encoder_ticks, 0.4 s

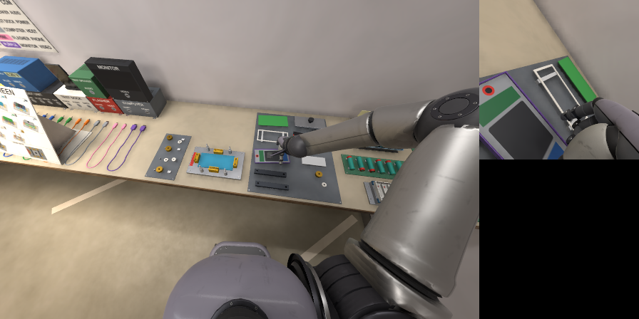R joints 128 29 18 114 40 28 -67, 513 -150 36, 0 0 -100, 100 4 0, 60, tips 13 -10 103, 13 89 104, 5 36 62, -8 34 55. Torso joints 763. Base. Head 2 58. Camera 120 1 598, 53 2 -85, 4 -100 0
3507,2379,2256,3345,2501,2370,1284,60,13,-10,103,13,89,104,5,36,62,-8,34,55,763,0,0,2048,2076,2706

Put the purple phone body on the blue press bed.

3449,2391,2277,3324,2452,2390,1308,46,12,3,104,12,77,105,5,37,62,-8,34,55,763,0,0,2048,2076,2706
